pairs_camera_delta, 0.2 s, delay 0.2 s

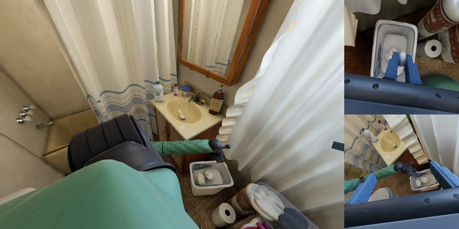R 498 95 318, -26 -14 96, 94 19 28, 110. L 365 346 871, 42 69 59, -3 66 -75, 14. Camera 1495, 0 -75 -66

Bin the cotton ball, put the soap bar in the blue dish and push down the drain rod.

R: position x=+0 y=+0 z=+0 rotation rx=+0.1 ry=+0.0 rz=+0.0 | L: position x=+12 y=+77 z=+62 rotation rx=+0.0 ry=+1.2 rz=+0.5 grip=-3
